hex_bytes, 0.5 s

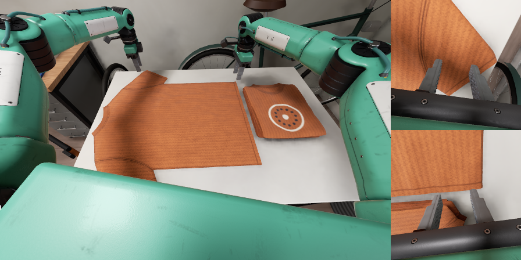R 210 432 626, 0 100 0, -12 0 99, 44. L -299 434 695, 0 100 -1, -13 1 99, 44. Base. Head 10 56. Camera 526, 0 83 55, 100 0 0

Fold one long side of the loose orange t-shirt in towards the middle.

7D58BE86E7ED8018C39997E88E58777EF7FC8C1999800800800800800
